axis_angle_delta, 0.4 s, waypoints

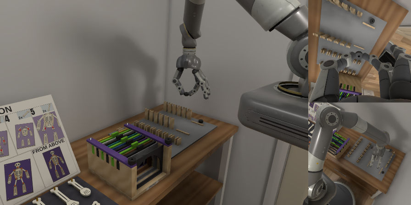R 578 -121 209, -2 -1 -100, -87 -49 3, 17, tips 0 -23 175, 30 95 176, 0 17 177, -30 95 176. Base. Camera -159 740 559, 70 -62 -35, -65 -76 4

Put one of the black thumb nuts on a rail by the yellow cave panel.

position: -0.4 10.8 0.1; rotation: 0.00 0.02 1.00 32.0; gripper: 0.3; thumb: 0.0 1.9 -0.8; index: 0.0 0.0 0.0; middle: 0.0 -2.6 -1.3; ring: 0.0 0.0 0.0
base: 0.0 0.0 0.0
